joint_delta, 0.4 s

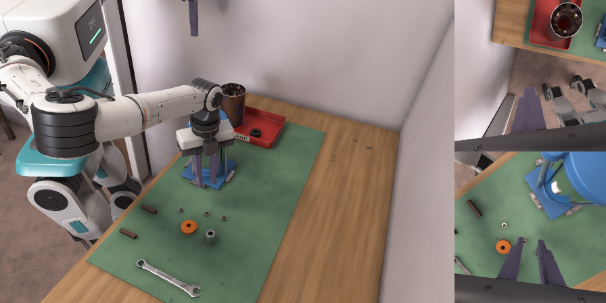R joints 103 52 -114 106 -86 75 -59, 444 -255 111, -1 0 -100, 93 36 -1, 27. L joints 128 59 -107 112 -67 98 45, 392 274 302, 0 0 -100, -12 -99 0, 0. Torso joints 385. Base. Camera 471 -867 737, 3 76 -65, 100 -2 2

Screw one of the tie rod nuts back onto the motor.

R453524456481451429319500 L501500500500501501500500 B500500500
